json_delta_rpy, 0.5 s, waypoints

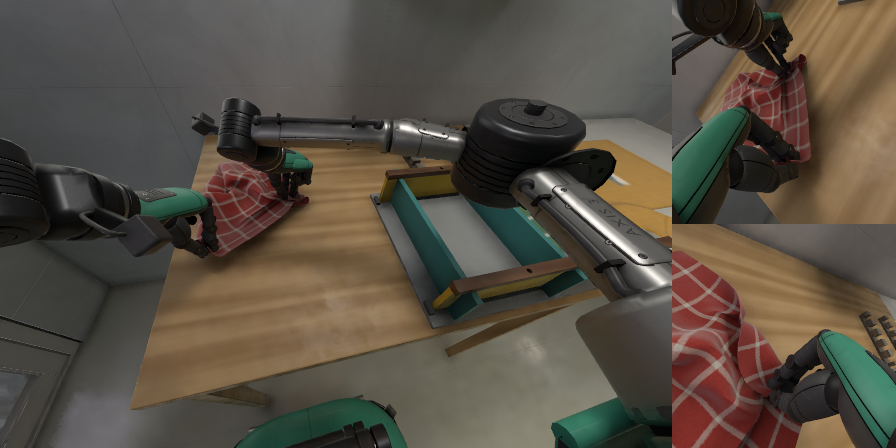R 613 -25 798, 1 1 -100, 76 -64 0, 0, tips 15 35 125, 24 48 125, 6 48 124, -10 40 61, -21 40 56. L 461 119 834, -1 0 -100, -86 51 1, 0, tips 15 -37 126, 25 -51 126, 6 -52 126, -10 -43 56, -22 -42 51. Base. Head -14 33. Camera 211 -21 1151, 62 -20 -76, -23 -97 7

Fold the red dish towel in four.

{"right": {"position": {"x": 10.0, "y": -39.4, "z": 37.9}, "rotation": {"roll": -0.4, "pitch": -0.3, "yaw": 5.3}, "thumb": {"thumb_x": 1.6, "thumb_y": 12.8, "thumb_z": -4.0}, "index": {"index_x": -1.9, "index_y": -5.2, "index_z": -2.2}, "middle": {"middle_x": -0.6, "middle_y": -3.2, "middle_z": -1.7}, "ring": {"ring_x": 0.0, "ring_y": 1.0, "ring_z": -3.7}, "little": {"little_x": -0.4, "little_y": 1.1, "little_z": -4.0}}, "left": {"position": {"x": 0.0, "y": -0.1, "z": 0.4}, "grip": 0.01, "thumb": {"thumb_x": 1.2, "thumb_y": -17.5, "thumb_z": -6.0}, "index": {"index_x": -3.1, "index_y": 8.4, "index_z": -2.9}, "middle": {"middle_x": -0.6, "middle_y": 6.5, "middle_z": -3.2}, "ring": {"ring_x": -0.2, "ring_y": -0.3, "ring_z": -0.1}, "little": {"little_x": 0.4, "little_y": 0.0, "little_z": -0.1}}, "base": {"forward": -0.1, "left": 0.0, "turn_left": 0.0}, "head": {"pan": 0.2, "tilt": 0.0}}
